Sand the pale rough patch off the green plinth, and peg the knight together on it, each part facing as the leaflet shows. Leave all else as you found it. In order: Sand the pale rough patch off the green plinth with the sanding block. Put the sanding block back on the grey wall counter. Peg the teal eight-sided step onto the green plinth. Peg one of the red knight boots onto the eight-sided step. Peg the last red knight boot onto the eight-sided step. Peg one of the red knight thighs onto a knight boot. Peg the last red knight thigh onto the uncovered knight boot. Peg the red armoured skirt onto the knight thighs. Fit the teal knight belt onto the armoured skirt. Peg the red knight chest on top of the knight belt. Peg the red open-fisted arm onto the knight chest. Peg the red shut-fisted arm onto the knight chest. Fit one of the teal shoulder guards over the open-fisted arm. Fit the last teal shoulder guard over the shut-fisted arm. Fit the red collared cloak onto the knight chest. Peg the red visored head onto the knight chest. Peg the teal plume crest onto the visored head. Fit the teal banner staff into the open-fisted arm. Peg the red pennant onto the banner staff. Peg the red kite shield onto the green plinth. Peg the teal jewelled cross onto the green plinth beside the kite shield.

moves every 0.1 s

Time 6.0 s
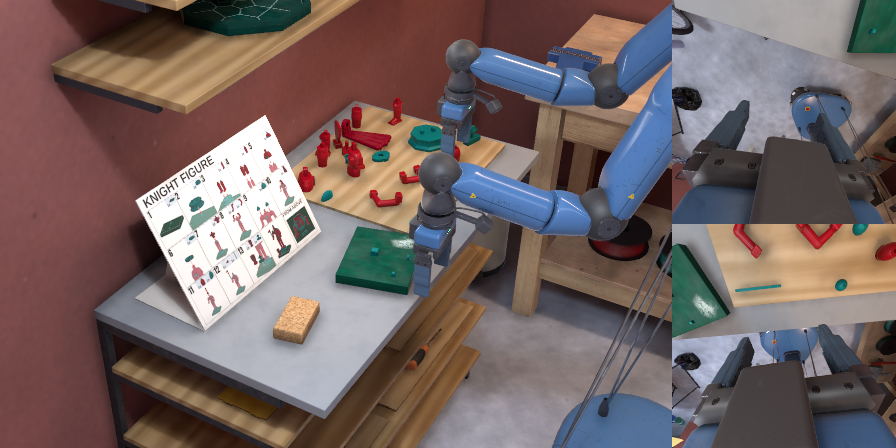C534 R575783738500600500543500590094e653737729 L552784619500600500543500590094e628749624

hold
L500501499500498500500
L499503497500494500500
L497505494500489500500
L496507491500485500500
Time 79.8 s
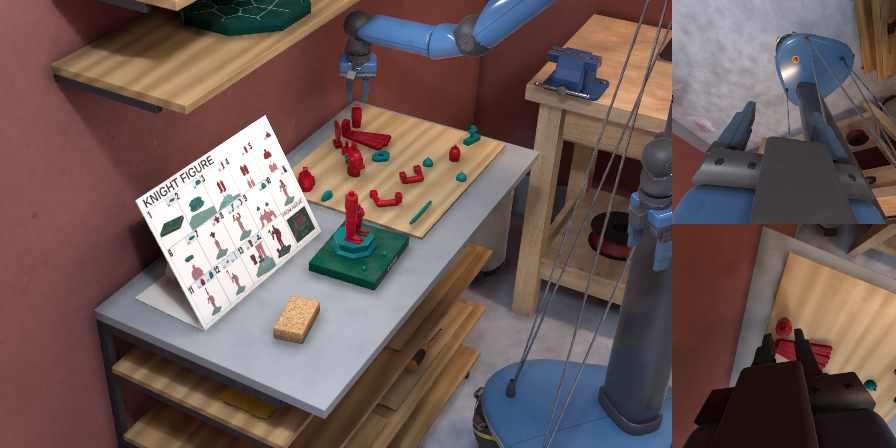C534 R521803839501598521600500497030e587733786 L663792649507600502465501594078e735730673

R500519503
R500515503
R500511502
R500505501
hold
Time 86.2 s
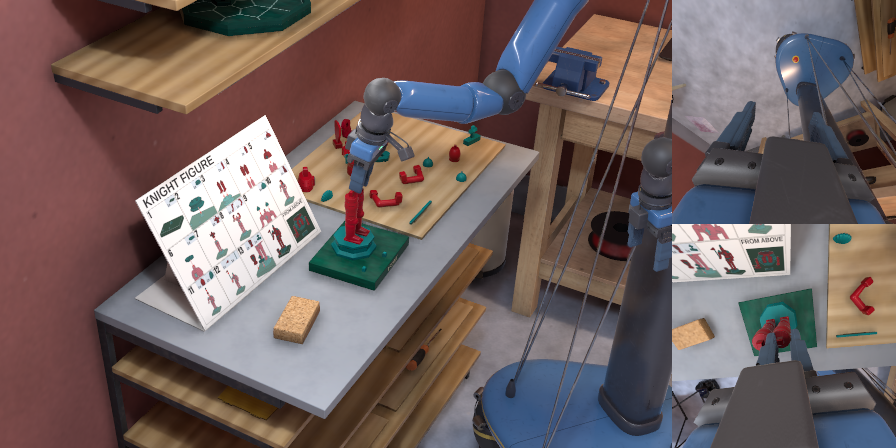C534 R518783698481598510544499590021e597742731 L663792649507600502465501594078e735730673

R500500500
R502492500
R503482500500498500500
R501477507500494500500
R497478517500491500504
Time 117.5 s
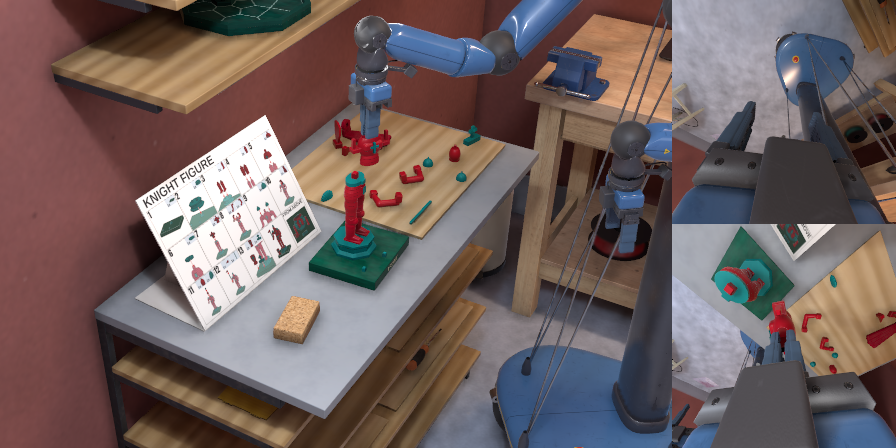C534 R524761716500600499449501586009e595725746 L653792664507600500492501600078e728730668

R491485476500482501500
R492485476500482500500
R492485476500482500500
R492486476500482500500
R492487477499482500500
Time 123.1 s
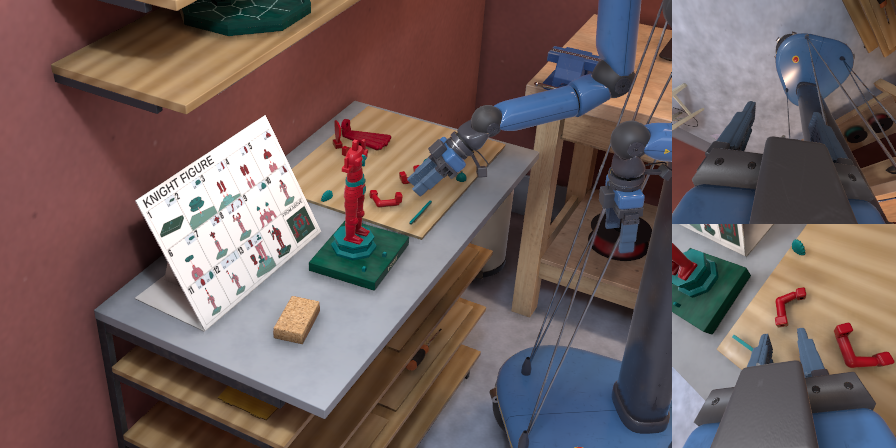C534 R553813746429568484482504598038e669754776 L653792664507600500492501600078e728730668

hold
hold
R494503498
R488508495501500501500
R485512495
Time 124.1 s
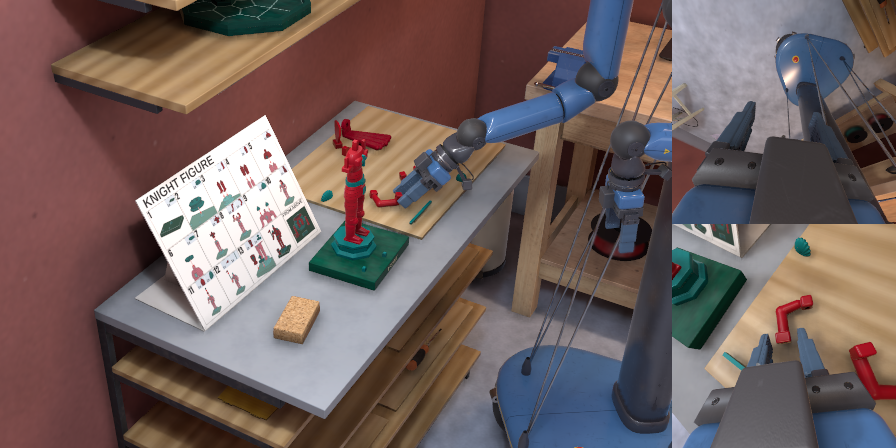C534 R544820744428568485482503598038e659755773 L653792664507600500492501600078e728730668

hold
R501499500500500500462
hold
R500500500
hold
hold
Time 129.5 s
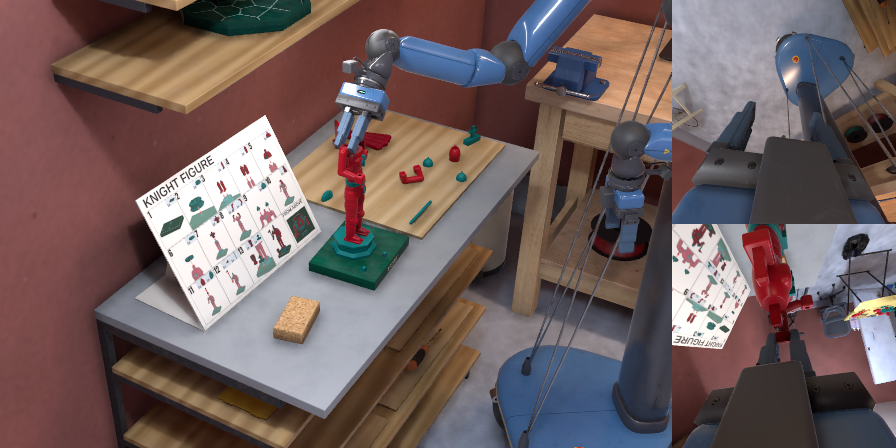C534 R510751683466565432589500455019e602734751 L653792664507600500492501600078e728730668

hold
hold
R501502501499500500500
R501505501
R501505501500501499500
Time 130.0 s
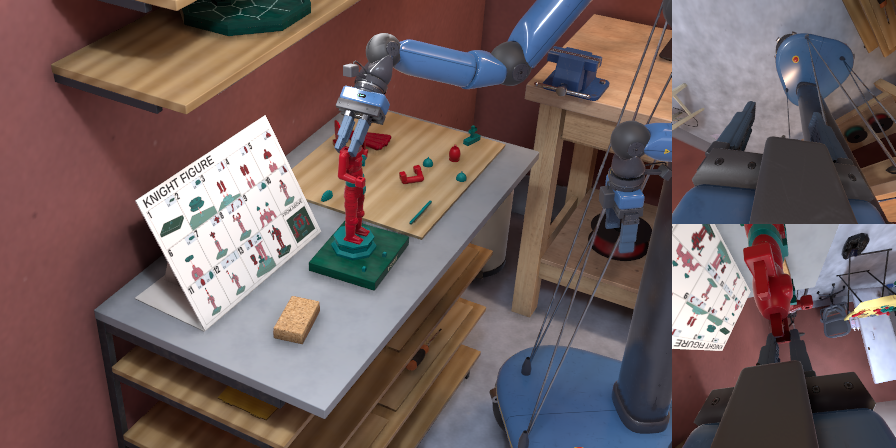C534 R511753683466564431589500455019e603735752 L653792664507600500492501600078e728730668

R501504501
R501504501
R500504500
R500504500
R500504500
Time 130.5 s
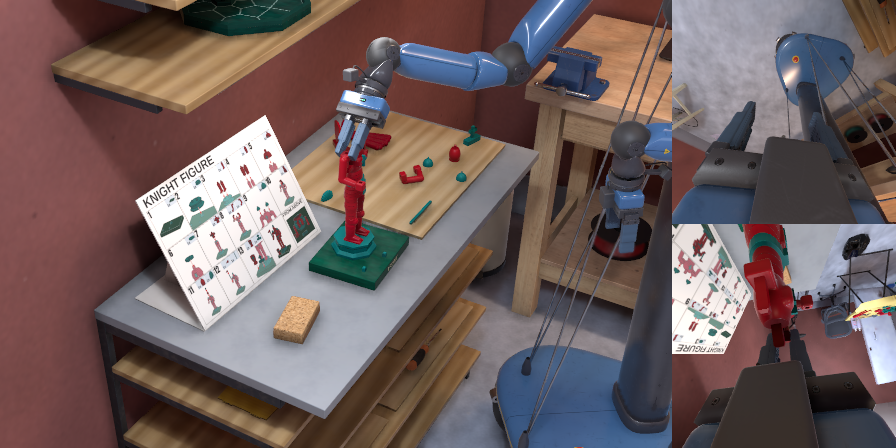C534 R511755683465565432589499454019e604735752 L653792664507600500492501600078e728730668

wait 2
R500500500
hold
R500500500
R500504500
R500509500
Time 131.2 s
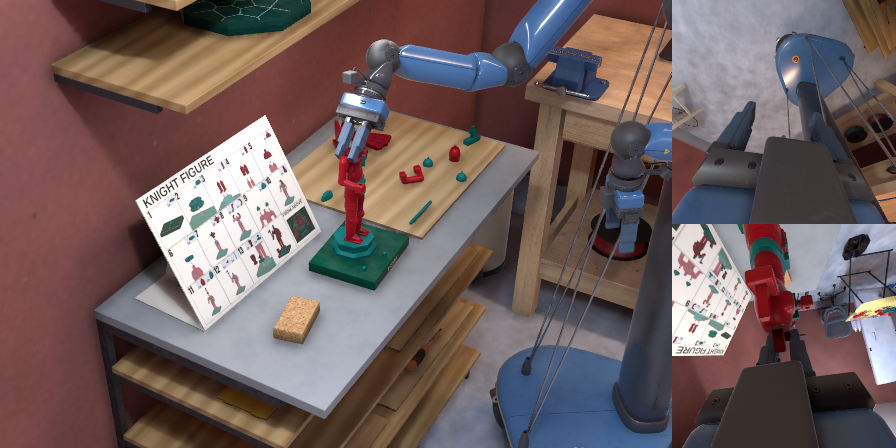C534 R511757683466565432589499455019e604735752 L653792664507600500492501600078e728730668

R500511500
R501510501500500500512
R501506501
hold
hold
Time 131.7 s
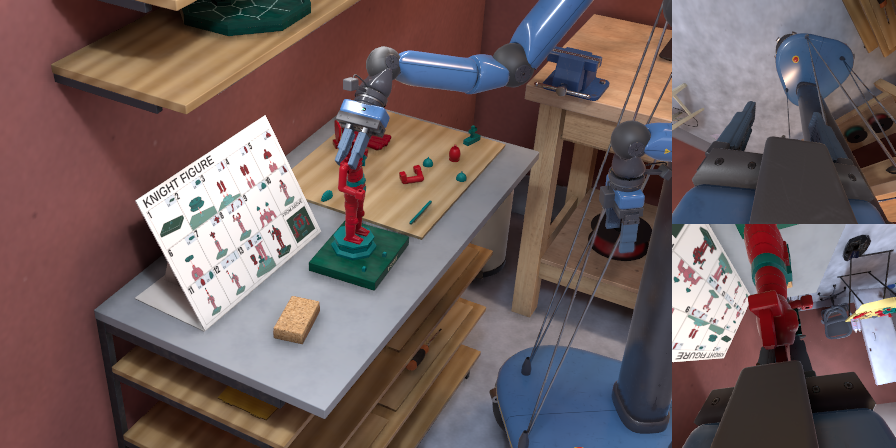C534 R511760683465564432589500455019e605736752 L653792664507600500492501600078e728730668

R500503500
hold
R500498500 L499500501500500500497
R500489500 L492501504501498499500
R502479500501499500504 L483502508503495499500
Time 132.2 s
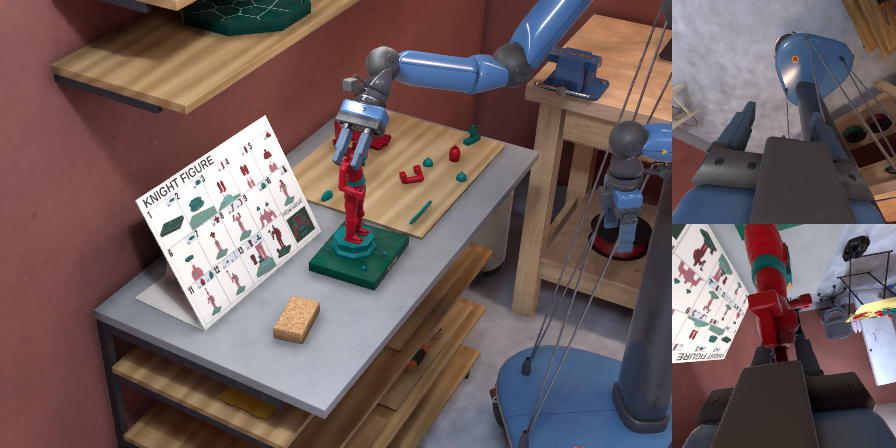C534 R511759684466564432589499454031e604736752 L651792665508600500491500600078e726732666

R509474499505495503500 L472504513505491498500
R518474499508491506504 L462506517506489497486
R522479502510489507500 L457506519507488497500
R523486505511488507504 L457506520507488497493
R524494510512488507500 L457506521507487497500
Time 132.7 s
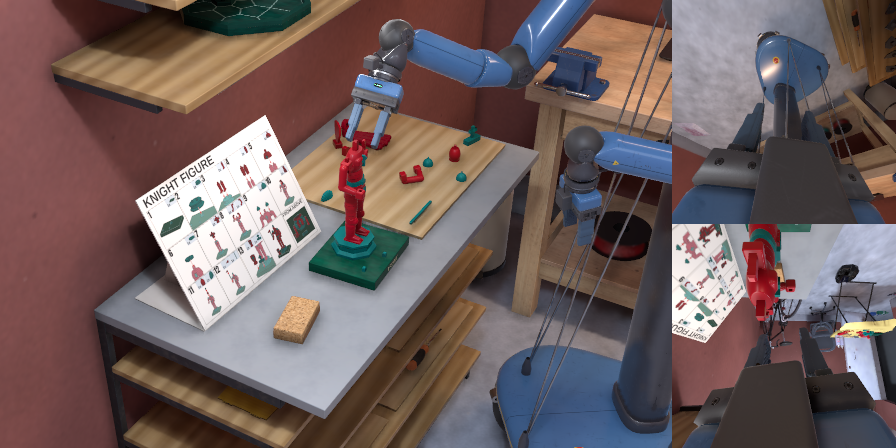C534 R520747684469571437594515470043e606736751 L631795674512598514470490595054e704747664

R524502516512489508503 L457505521508487497492
R524509521512489508500 L456505520508488497500
R524514524512488507503 L457506519507488498495
R525517526512488506500 L462505518506489498500
R525520527513488506503 L469504515505491498500
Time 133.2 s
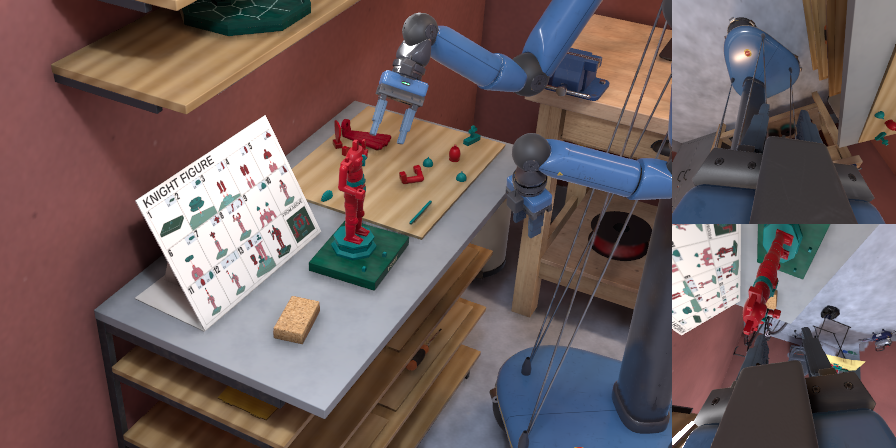C534 R534752696471580448595533497049e615743755 L607799685512595529448481583041e679754664

R526523530513488506500 L477502510504493499500
R528525532512488505503 L485501506503495500500
R530525532511487504500 L493500503
R531524531511487504500 L499500501
R532524532511487503500
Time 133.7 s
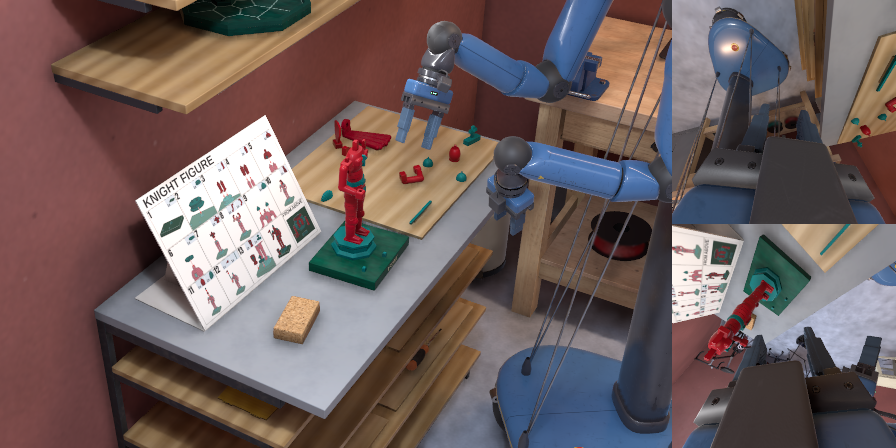C534 R549766713473588461588539528055e631751762 L600799688511593534442478578041e672755665

R533525533511486502504
R534525533511486502500
R535523532511487502500
R536521531510486501500
R538519530509485500500
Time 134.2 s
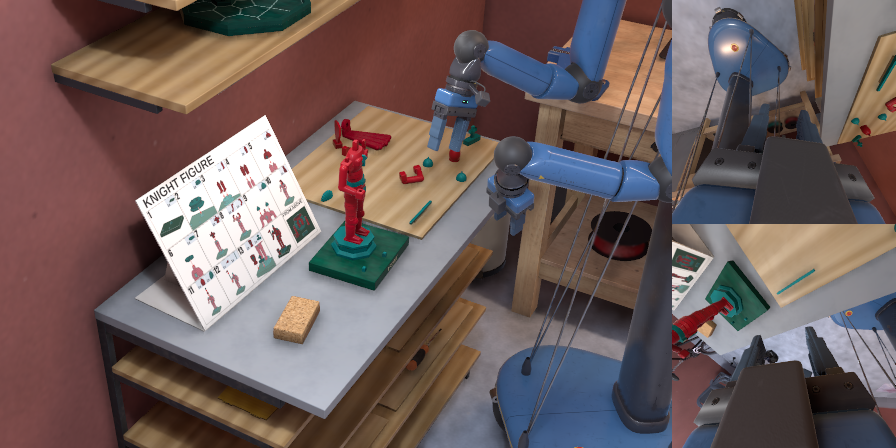C534 R569779732479594472574534558059e651755771 L600799688511593534442478578041e673755665

R539518530509485500500
R540517529509485499500
R542516529509485499500
R543514528508485499500
R544512527508484498500
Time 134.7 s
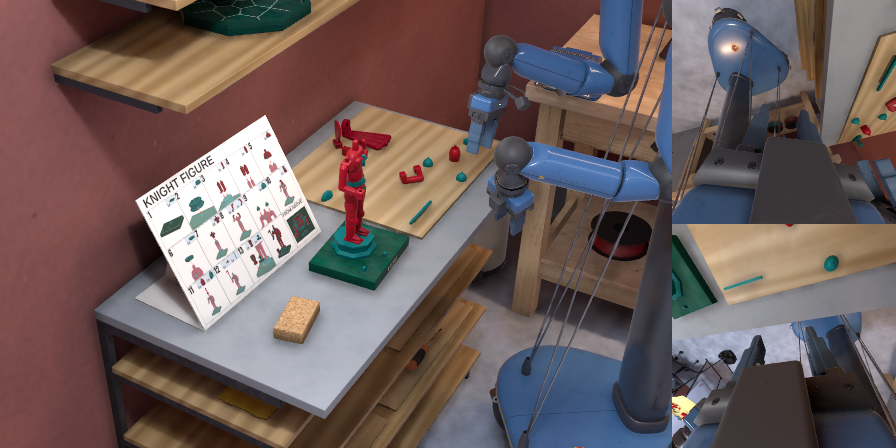C534 R592788748486598483554522581059e674753777 L600799688511593534442478578041e673755665

R544510525508484498500
R544507522506484497500
R543505521505484496500
R544503520505483495500
R546502519505483495500
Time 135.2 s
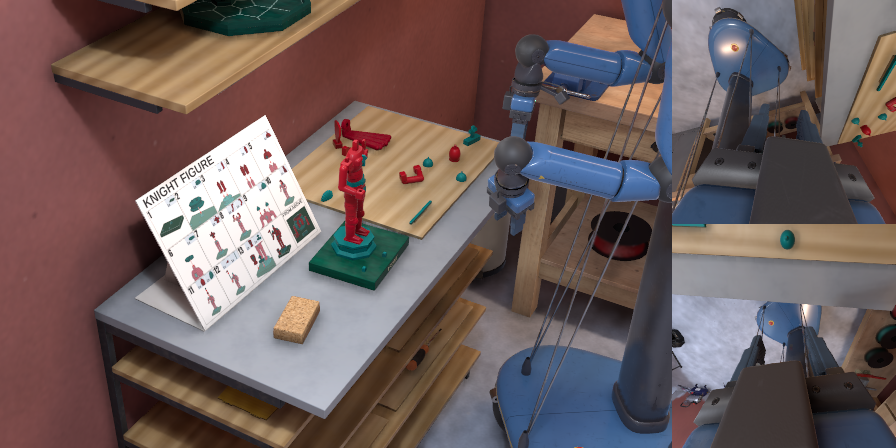C534 R617792761496600491526509596059e697746780 L600799688511593534442478578041e673755665

R546501519504483495500
R546500518504484495500
R541500516504486496500
R534501514504488497500
R524500510503491497500
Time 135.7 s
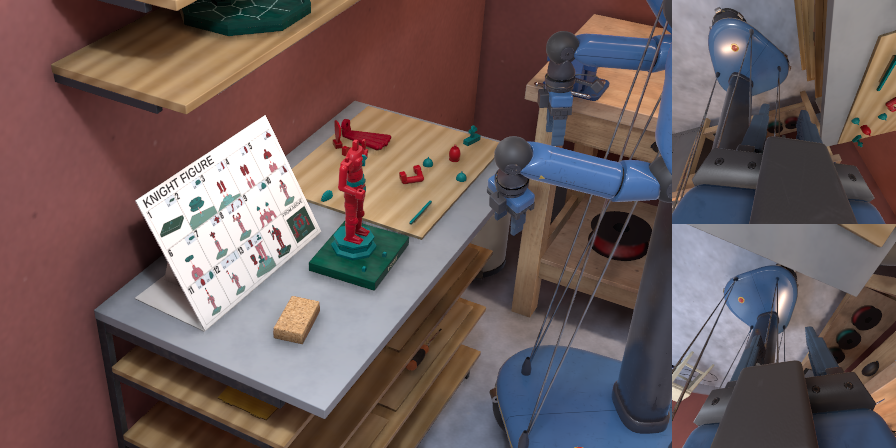C534 R640792770505600499498501600059e717733778 L600799688511593534442478578041e673755665

R515500507502494498500
R507500503
hold
R500500500
hold
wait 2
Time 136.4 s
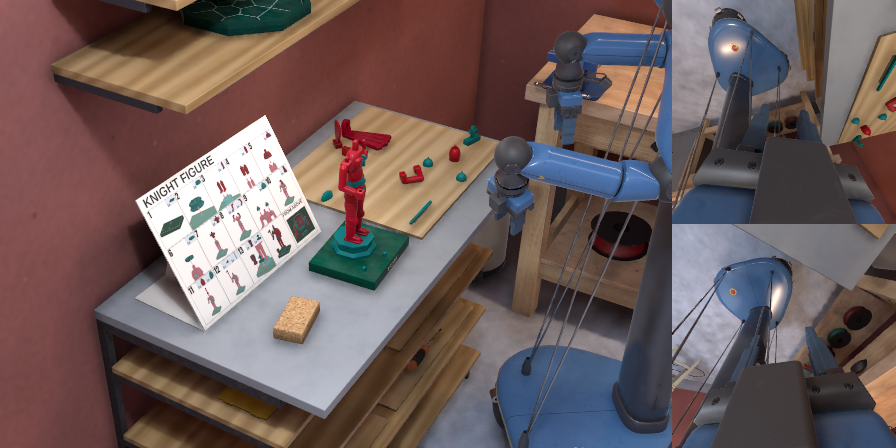C534 R645792772507600501492499600059e720730778 L600799688511593534442478578041e673755665

hold
L499500501
hold
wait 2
B501500497
B504502488
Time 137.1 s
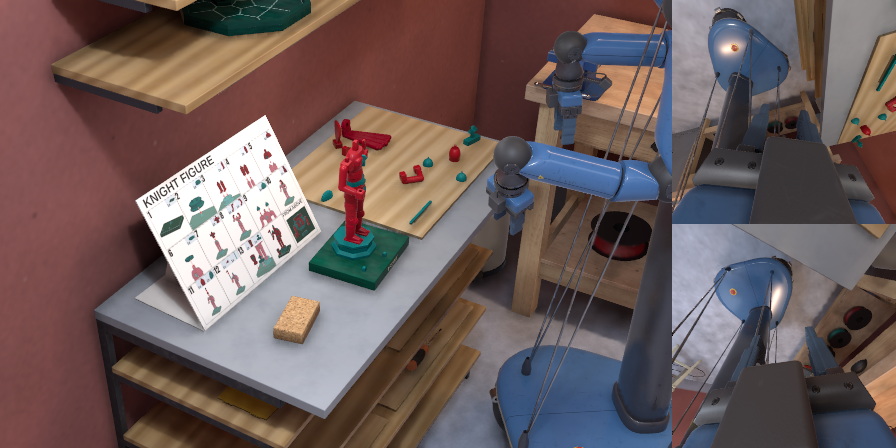C534 R645792772507600501493499600059e720730778 L599799689511593534442478579041e672755665

B508504475
L499500499 B513506462
B517507451
B520509442
B522509435
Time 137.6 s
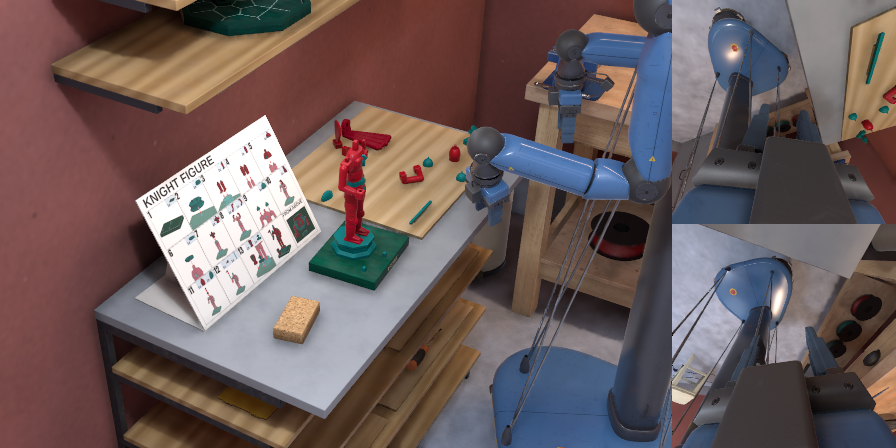C534 R646792773507600500509499600059e721730767 L588799698516593532455478587041e656755663

B523510430
B524510427
B524510427
B523509430
B522509436
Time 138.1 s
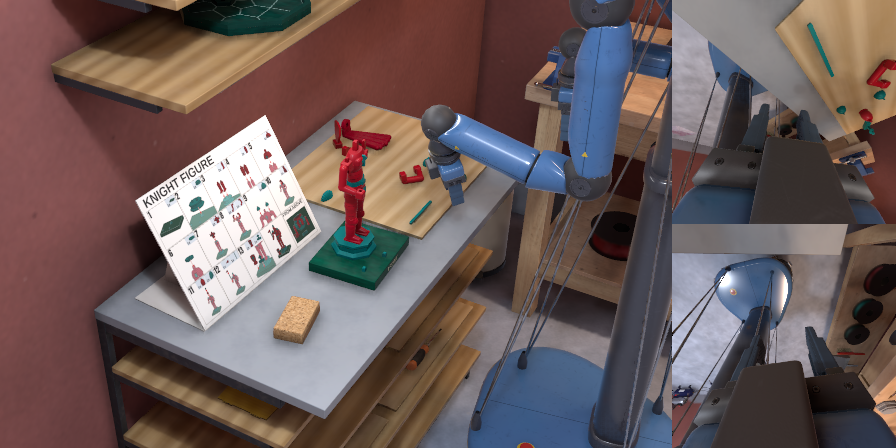C534 R648792775507600498536499593059e719730749 L572799719524593526481478596041e628755667

B519508443
B516507452
B512506463
B508504475
L502499500500500500500 B503502488
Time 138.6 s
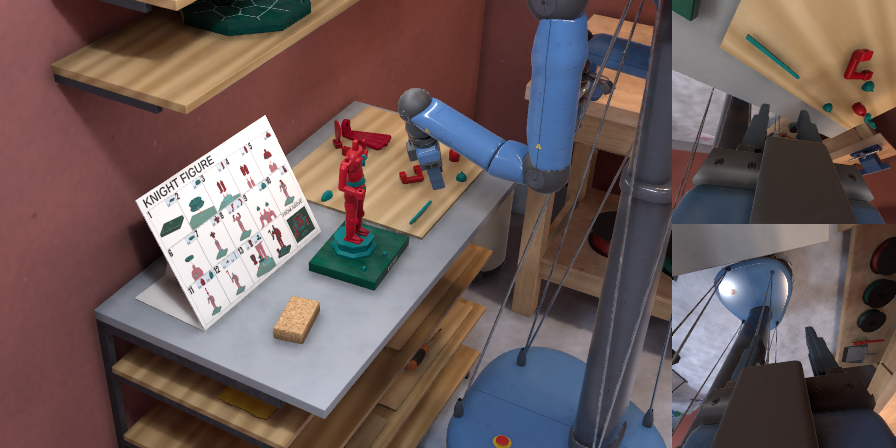C534 R650792776507600497551499586059e715730738 L565800734529593522497478598041e612755672

hold
hold
hold
hold
hold
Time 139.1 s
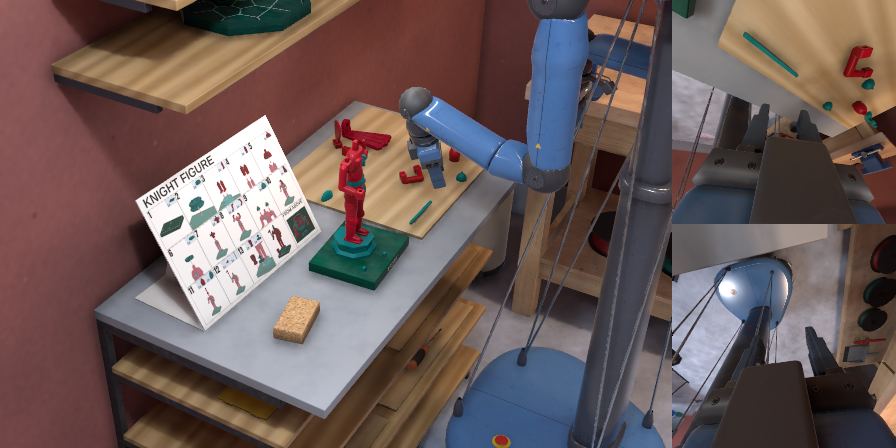C534 R651792776506600497551499586059e716730738 L566799734529593522498478598041e611755672

R499501500 L499501500
R500506500e500507500 L500507500e500507500
R501514500e500515499 L501514500e500515500
R501519500e500520500 L501518500e500520500
R500517500e500519500 L500517500e500519500
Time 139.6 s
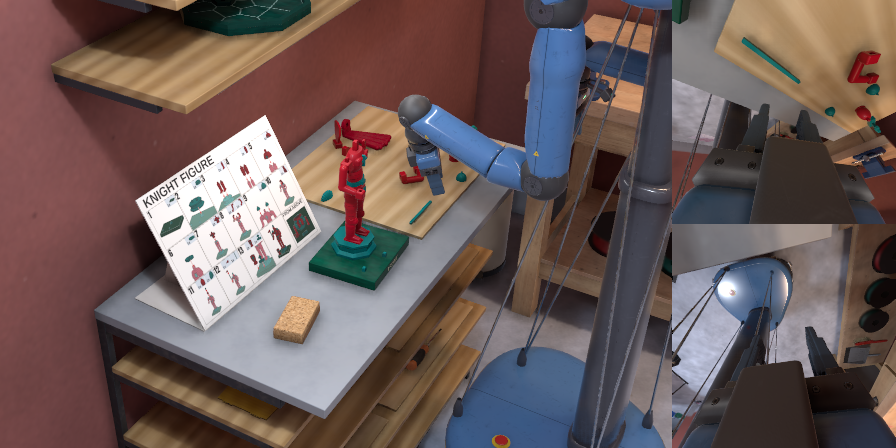C534 R650798776506600497551499586059e715735738 L566805734529593522498478598041e611760672

R499512500e500513500 L499512500e500513500
hold
R500500500 L500500500
hold
hold
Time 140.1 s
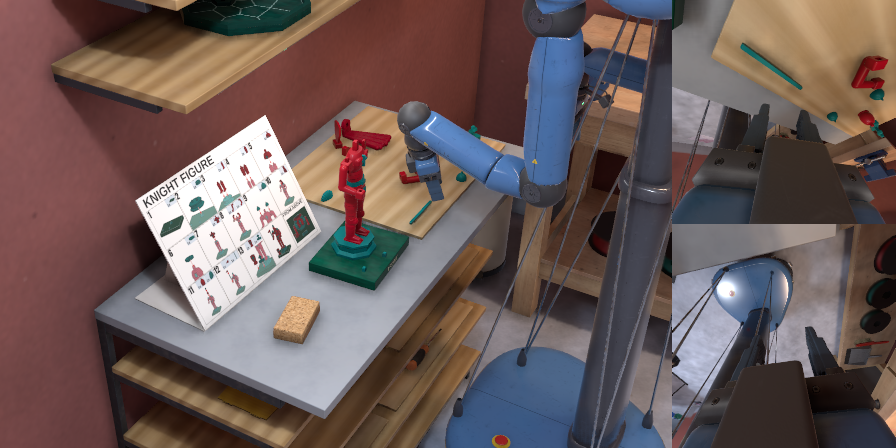C534 R650801776506600497551499586059e715738738 L566808734529593522498478598041e611764673

hold
L494501506499499497500
L487501514497497494500
L479502522496496491500
L473503528495495489500
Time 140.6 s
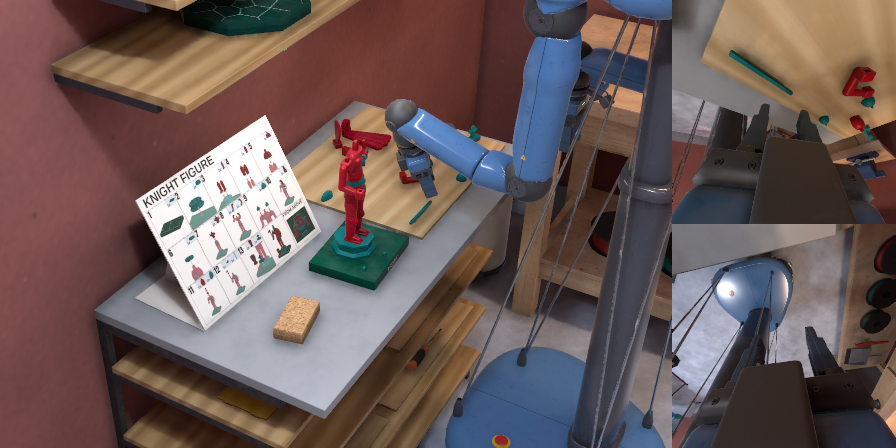C534 R650801776506600497551499586059e716738738 L561809740536591519492482598041e602764680

L470502531495494487500
L470502532495494487500
L471502531494494487500
L472502530494494488500
L475502527495495489500
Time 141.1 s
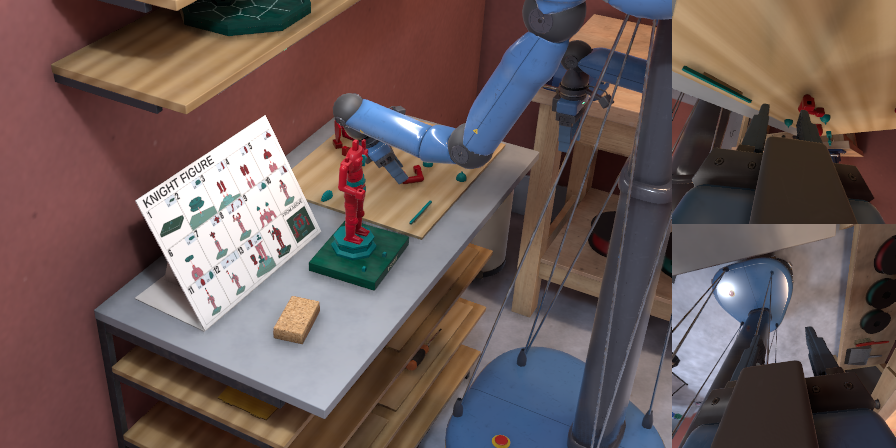C534 R650801776506600497551499586059e715738738 L544810757556582515478497598041e575755700

L480503524496495490500
L489506517498496494500
L498507509499498497500
L502505503
hold
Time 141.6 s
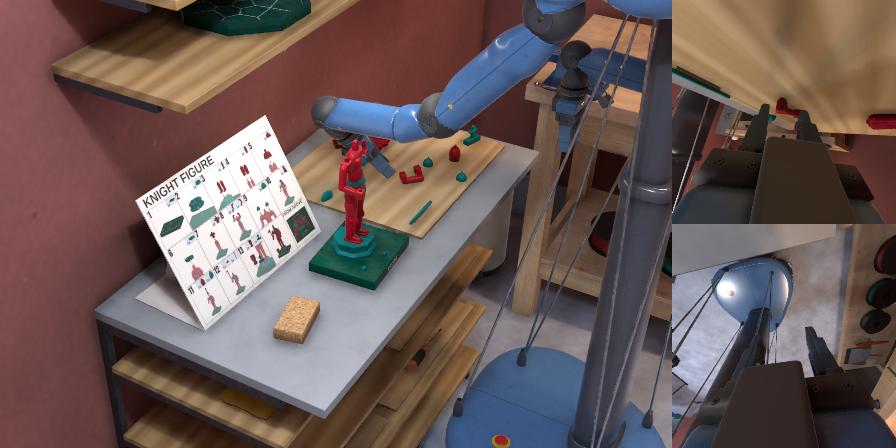C534 R650801776506600497551499586059e715738738 L539813765564575515473504596041e562745710

hold
hold
L505506500
L511512500
L514514501
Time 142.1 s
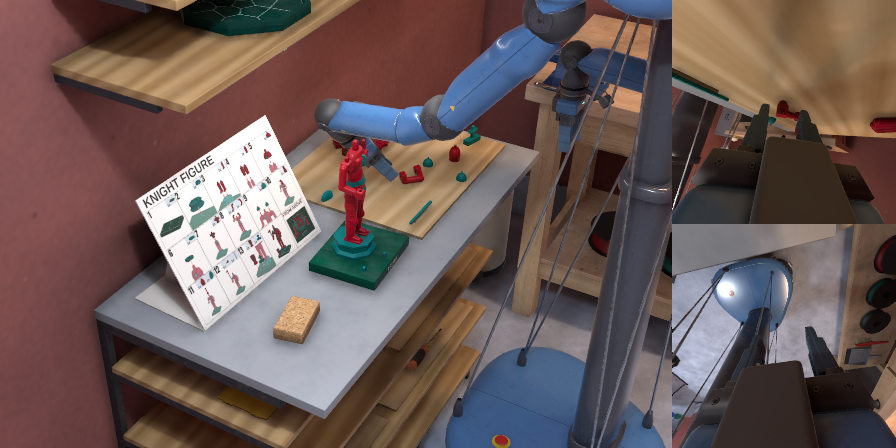C534 R650801776506600497551499586059e715738738 L541815765564575515473504596041e564746710

L514514502
L511513502
L508510502
L504504501
L501501500
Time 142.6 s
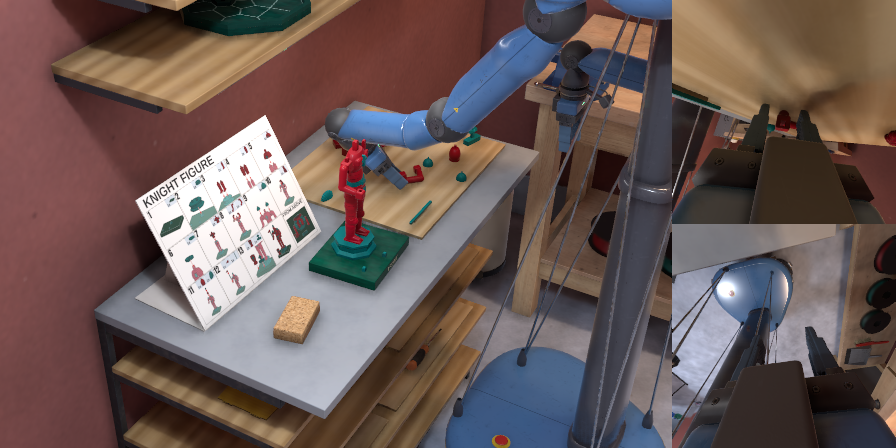C534 R650801776506600497551499586059e715738738 L546821766564576515473504596041e566748710

hold
L500500500500499500460
hold
hold
hold
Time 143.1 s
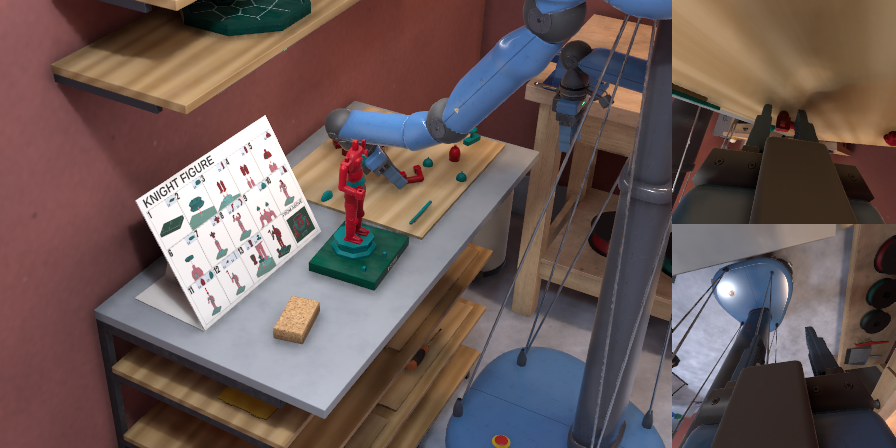C534 R650801776506600497551499586059e715738738 L546821766564576515472504596027e566748710

hold
hold
hold
hold
L500489500
L500478500500501500500
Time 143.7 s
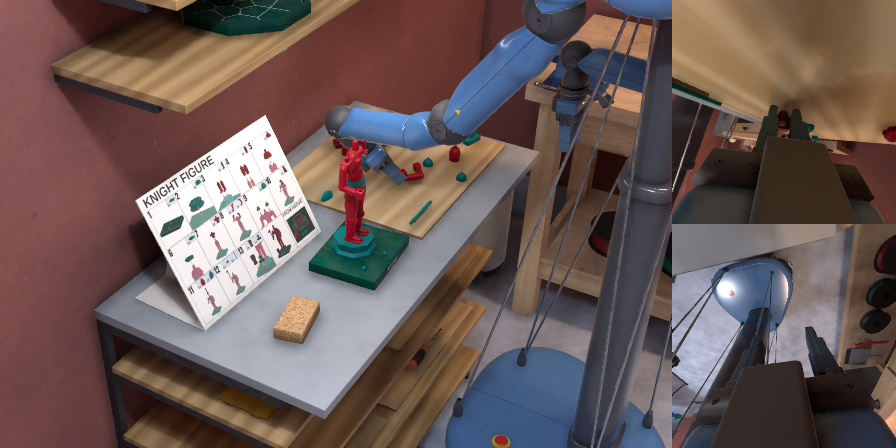C534 R650801776506600497551499586059e715738738 L546818766564576515473504596019e567749709

L500477503505505502500
L501479506510509504500
L501481508512511505500
L500483508513512505500
L500484508513512505500
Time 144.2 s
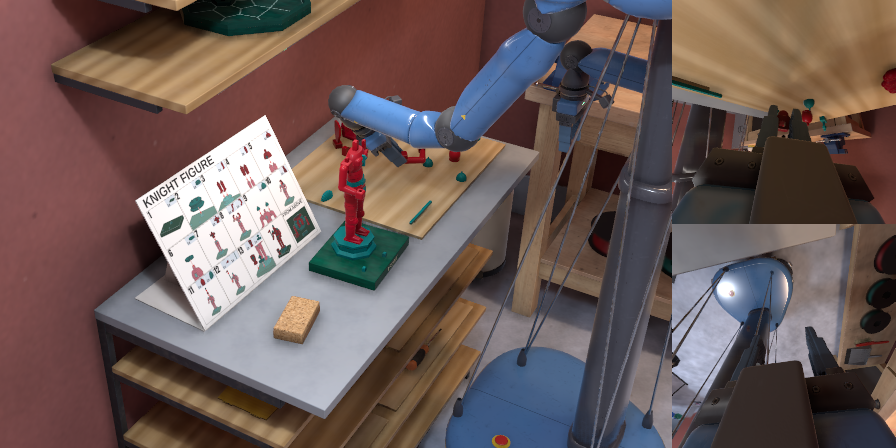C534 R650801776506600497551499586059e715738738 L546807770560578519491482598019e571751707

L500484509513512505500
L501484509513512505500
L501484508513512505500
L501484508513511505500
L500484508513511505500
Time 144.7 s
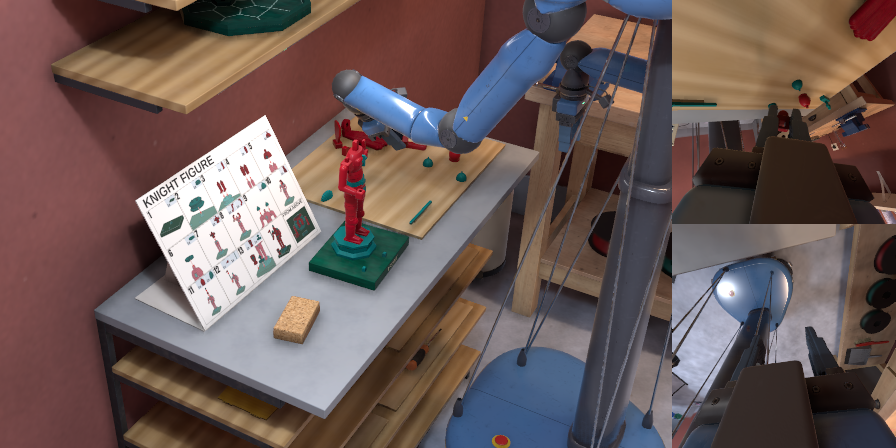C534 R650801776506600497551499586059e715738738 L547798775557578526516459590019e573752706

L500484508513512505500
L501484508514512505500
L501484508513511505500
L500484508513511505500
L500483509513512505500
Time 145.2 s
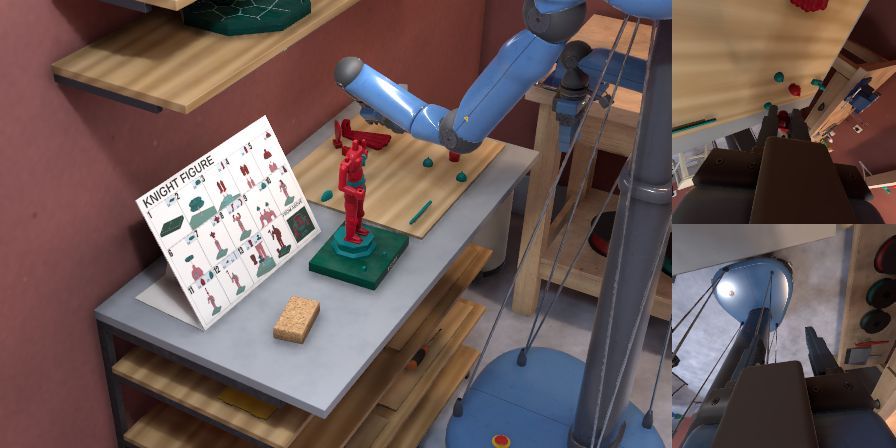C534 R650801776506600497551499586059e715738738 L547789779556576533540441570019e573752707

L501483508513512505500
L501483508513511505500
L501484508513511505500
L501484509513512505500
L501483508513511506500
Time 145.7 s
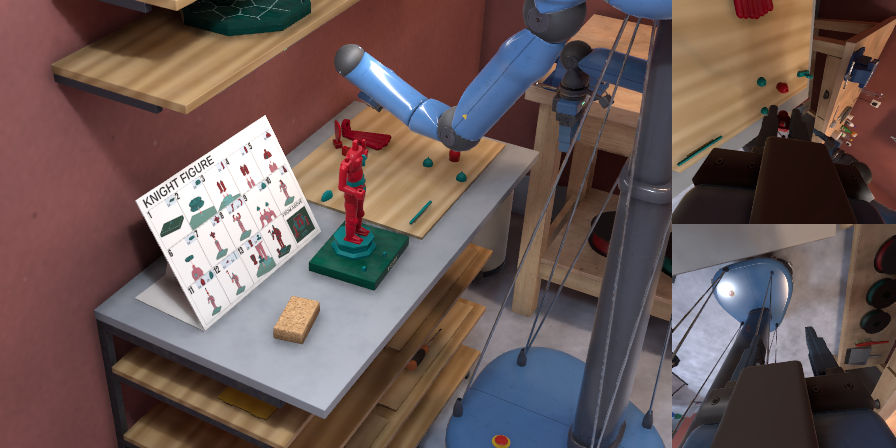C534 R650801776506600497551499586059e715738738 L547780784556573539560432542019e572751708

L501483508513511505500
L501484508513512505500
L501483508513512505500
L501483508513511505500
L501483508513511505500
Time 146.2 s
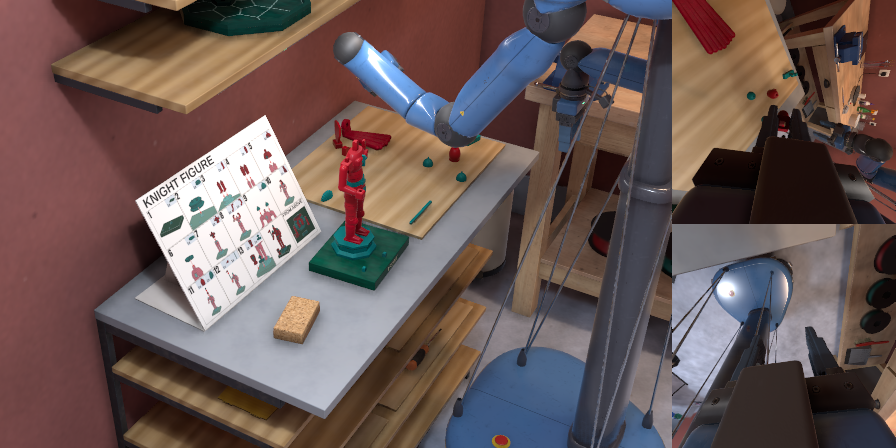C534 R650801776506600497551499586059e715738738 L548770789559568545573432506019e570750710

L501484508513511505500
L502485507512510505500
L501488506510508504500
L501491504507506503500
L500494502504504502500
